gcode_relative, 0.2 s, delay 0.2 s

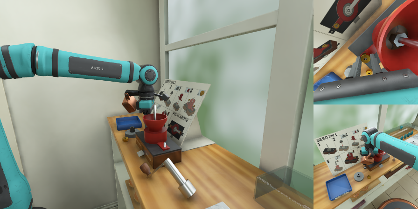R 545 38 84, 0 0 -100, -48 -87 0, 27. Camera 329 -614 334, 36 91 -22, 93 -38 -3

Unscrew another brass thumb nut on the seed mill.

G91 G1 X0.7 Y-0.4 Z0.1 A0.0 B0.0 C-19.6 S41.8
